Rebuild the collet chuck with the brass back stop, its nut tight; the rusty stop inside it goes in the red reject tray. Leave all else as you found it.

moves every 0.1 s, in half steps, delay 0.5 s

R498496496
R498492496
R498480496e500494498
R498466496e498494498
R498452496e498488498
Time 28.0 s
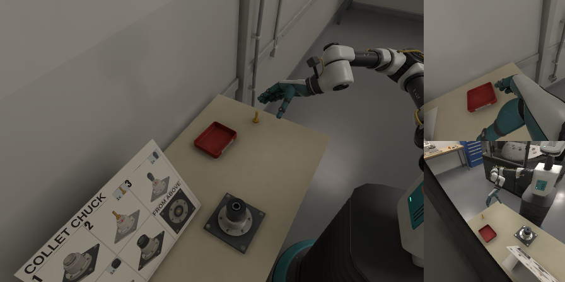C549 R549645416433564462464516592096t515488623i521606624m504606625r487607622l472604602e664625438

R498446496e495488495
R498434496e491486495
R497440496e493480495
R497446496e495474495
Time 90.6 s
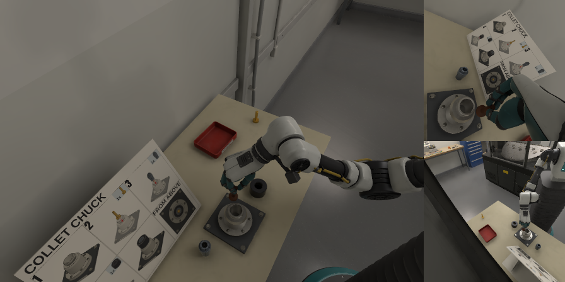C549 R516660352486599503403487479003t515535624i524552625m506553624r490541557l478541552e616652349

R488498603504524517500
R485500607501526508500
R485502609496526502500
R483506609491526495500
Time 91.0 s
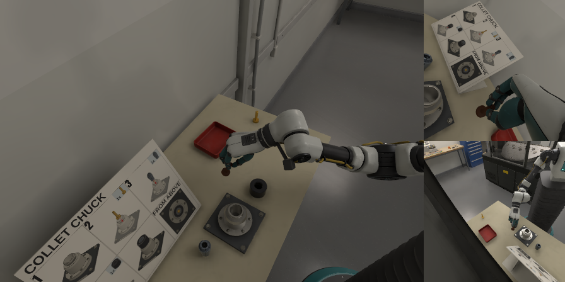C549 R513659372467593512406467495003t515535624i524552625m506553624r490542556l478542551e626650361

R483512611489526493500
R483520605489526491500
R485532593491524491500
R487542573491522491500
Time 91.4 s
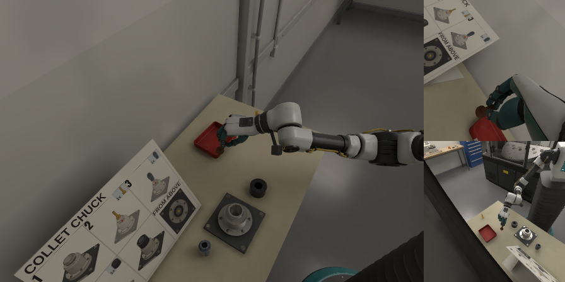C549 R510660394463591519409461511003t515535624i524552625m506553625r490543556l478542550e626645369

R492548547493518491500
R497544524495514493500
R499532506498510496500
R500514498t499509498
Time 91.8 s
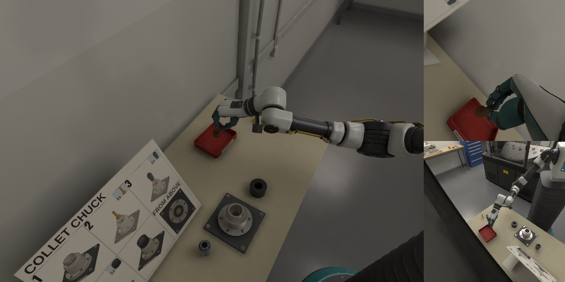C549 R506665416472595516410468530003t515535624i524552625m506553625r490543556l478542550e615638370

hold
hold
hold
R503506494
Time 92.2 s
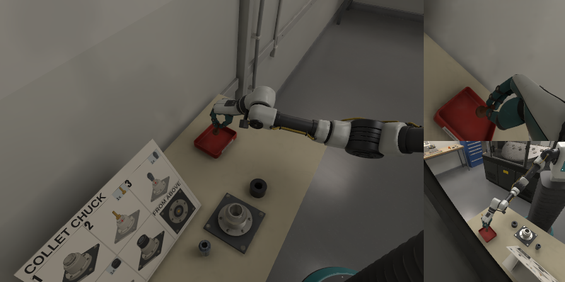C549 R505675424478597515412474540003t515535624i524552625m506553625r490543556l478542550e607634367

R503520492
R503530492
R505532495
R503526494
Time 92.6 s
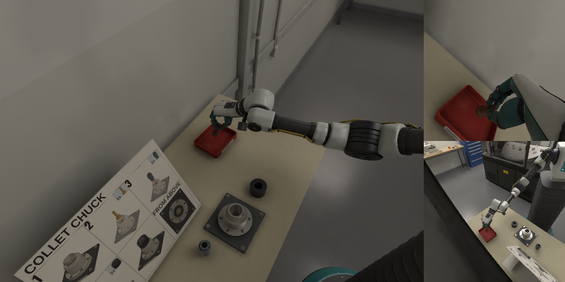C549 R505675424479596515412474541003t515535624i524552625m506553625r490543556l478542550e606635366

R502520496
hold
hold
R504494497
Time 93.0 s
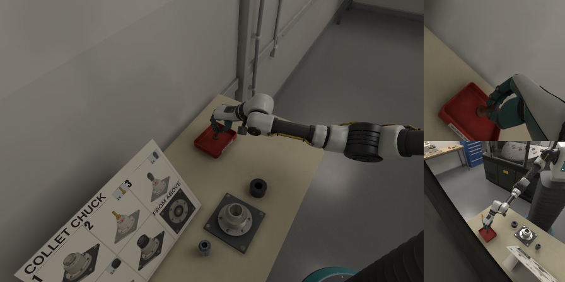C549 R505681423479596515412474541003t515535624i524552625m506553625r490543556l478542550e606635365

hold
hold
R502496498500498498500t500505499i499497499m500497499
R502496498500496498500t501500500i500499500m500499500
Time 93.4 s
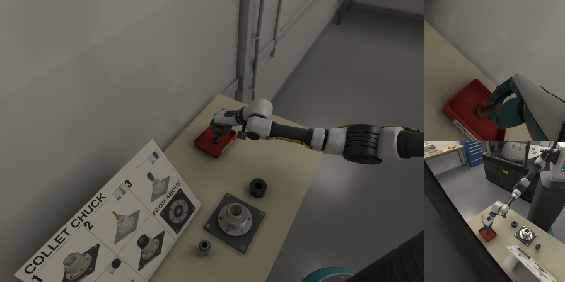C549 R505684423478596515412474541003t515535624i524552625m506553625r490543556l478542550e605635364

Rt500498500i500502500m500502500
Rt500496500i500504500m500504500
Rt500490500i500513500m500513500r500499502l500499501
Rt500488500i500516500m500516499r500497503l501498505
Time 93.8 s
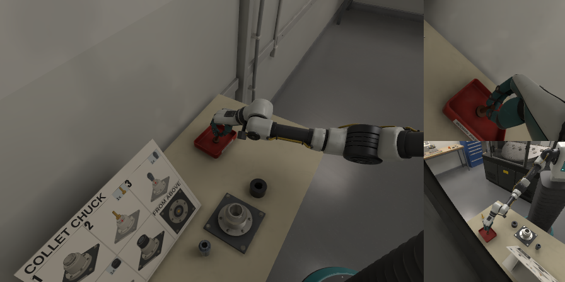C549 R505685423479597515412474540003t515534624i524552625m506553625r490543556l478542550e605635364

Rt500494500m500512500r500498506l500499504
Ri499506500m500505500r500499504l501498504
Rr500500503l500499504
Rt500501500r500500502l501499504
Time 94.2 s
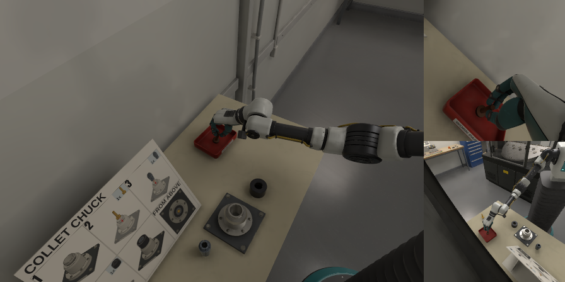C549 R505685423479597515411475539013t515530625i524557625m506558625r490542556l478542551e604635364

Rr500500502l500500503
R504494497r500500502
Rr500500502l500500501
Rr500500502
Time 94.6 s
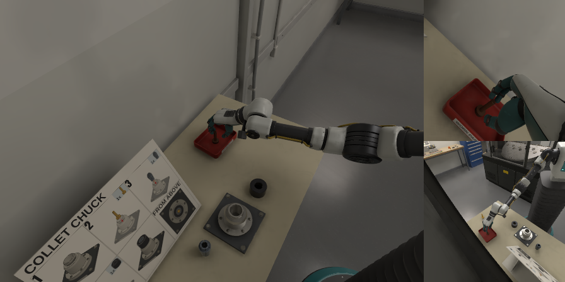C549 R505685423479597515412475539031t515524625i524570625m506570625r490540562l478539556e604635364

Rr500500502
hold
hold
R502476496
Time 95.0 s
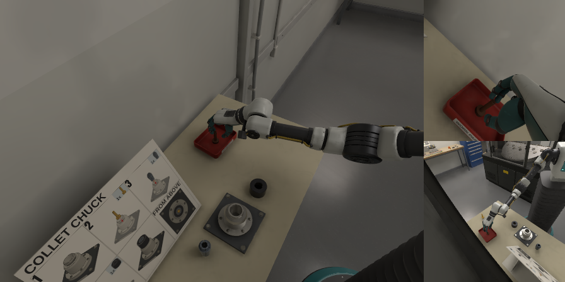C549 R505684423479597515412475539031t515524625i523570625m506570625r490540564l478539559e605635364

R508456501502502502500
R534452518507506509500
R564462538512508516500
R587476551516510520500
R592484557518510518500
R592494557511508509500
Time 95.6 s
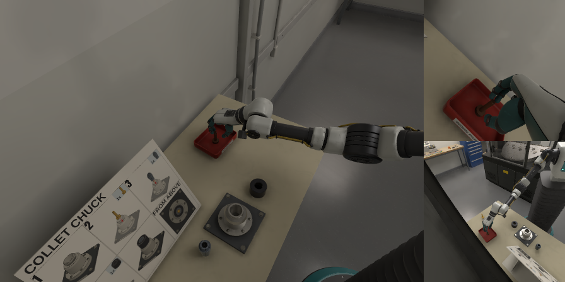C549 R505682423479597515412475539031t515524625i523570625m506570625r490540566l478539559e607636365

R582494556502508498500
R570496553490508487500
R557496547481508478500
R549496542475506473500
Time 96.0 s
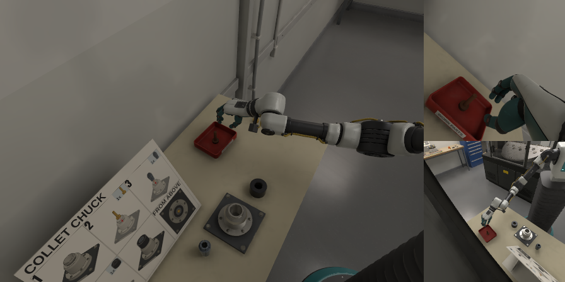C549 R518676431470592525417462542031t515524625i523570625m506569625r490540566l478539559e628639376

R548498540473506473500
R546500536475506475500
R541504531476504479500
R531506524480504483500
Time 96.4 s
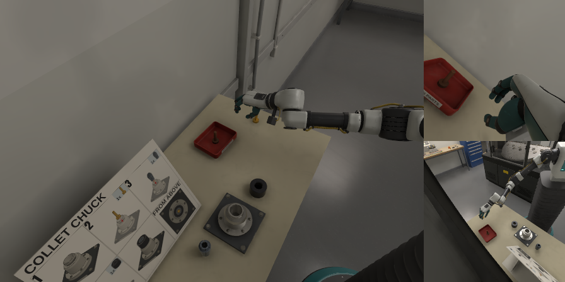C549 R533675443475593526419465547031t515524625i523570625m506569625r490540566l478539559e638632386

R522508515485502488500
R511506505493502493500
R506500499
hold
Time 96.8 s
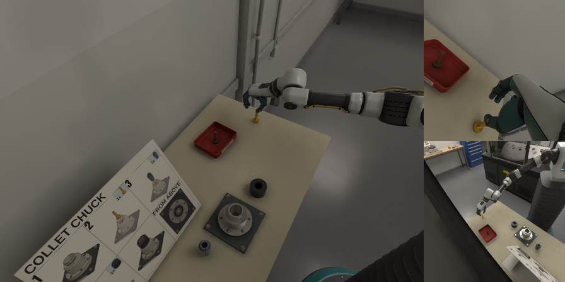C549 R543676451493599509417489554031t515524625i523570625m506569625r490540566l478539559e635624390

hold
R502496496500500500500
hold
hold
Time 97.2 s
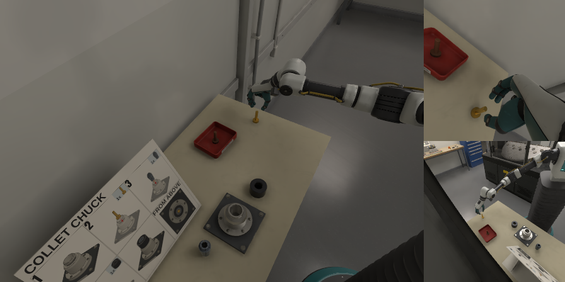C549 R547679454500600500417500556031t515524625i523570625m506569625r490540566l478539559e630623389

R501512494t500504499i500499500m500499500
R499526492t500508498i500497499m500497499r500501498l501500498
R499532494t500503500i500499500m500499500r499500500l501500500
R500528496t500505499i500498499m500498499r500500499l500500499
R502516496t500496501i500501501m500501501r500500501l500500501
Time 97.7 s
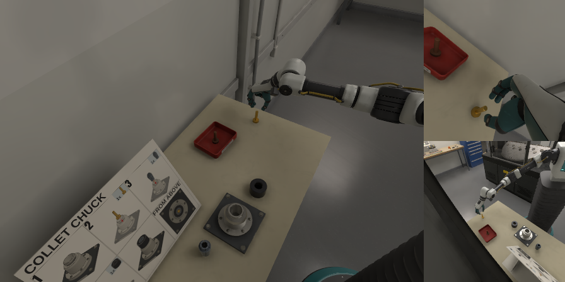C549 R547678454500600500417500556031t515524625i523570625m506569625r490540566l478539559e630623389

hold
Rr500500501
hold
hold
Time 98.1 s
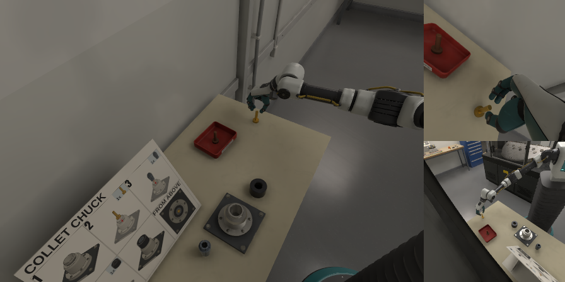C549 R547684453500600500417500556024t515529624i523568625m506568625r490540565l479539559e627626386

Rt500505500i500494500m500495500
hold
Ri500494500m500495500
Rt500504500i500494500m500494500
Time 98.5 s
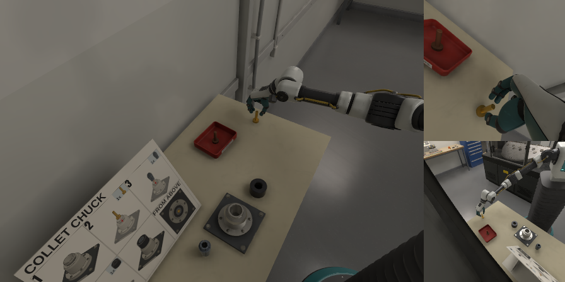C549 R547686453500600500417500556028t515526624i523569626m506569625r490540566l479539559e627626386

Rt500503500i500494500m500495500
Rt500504500i500493499m500494499
Rt500504500i500493499m500494499
Rt500504500i500494500m500495500
Rt499500500i500501500m500496500
